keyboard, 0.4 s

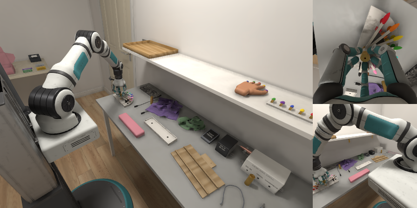R -284 671 1109, 0 100 0, 99 0 10, 33, tips 0 -24 146, 23 -7 146, 15 20 146, -15 20 146, -23 -8 147. Base. Camera 745, 2 57 82, 100 -4 0

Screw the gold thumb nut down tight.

> r1 q44 x1
